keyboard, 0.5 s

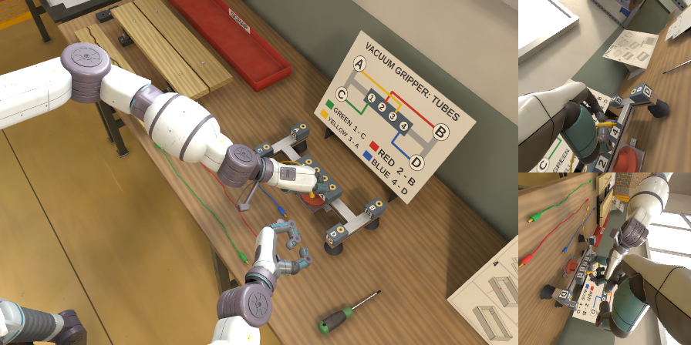R 107 997 481, 84 41 36, -36 -8 93, 9, tips 24 37 133, 26 79 135, 8 54 93. L 150 1091 684, 45 85 28, -89 42 17, 0, tips 25 -42 133, 28 -70 135, 9 -56 78. Camera 1229, 0 83 56, 100 0 0

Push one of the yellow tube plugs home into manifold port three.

R> x1 L> d33 r35 w40 i27 e15 l1 x1 index 0 0 1
